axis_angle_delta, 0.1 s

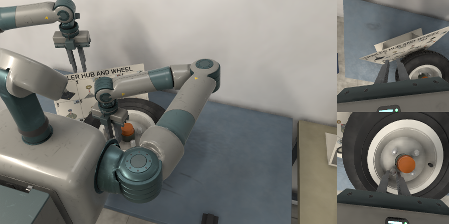R 375 1 161, 0 0 -100, -9 -100 0, 25. L 560 220 322, 0 0 -100, 34 -94 0, 27. Base. Camera -279 -412 1086, 67 20 -72, 29 -96 1

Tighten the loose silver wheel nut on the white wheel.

right position: 0.1 -0.3 0.0; rotation: 0.00 0.00 1.00 20.0
left position: 0.0 0.0 0.0
base: 0.0 0.0 0.0
